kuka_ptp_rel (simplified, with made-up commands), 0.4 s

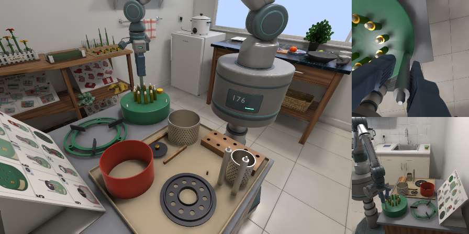R joints 64 36 108 0 36 161, 259 -471 156, 0 0 -100, -71 -70 0, 25. Torso joints 272. Base. Camera 917 19 454, -75 -35 -56, -43 90 2

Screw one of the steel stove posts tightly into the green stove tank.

PTP_REL {A1 -0.61, A2 0.72, A3 -1.44, A4 -0.31, A5 0.94, A6 -45.25}
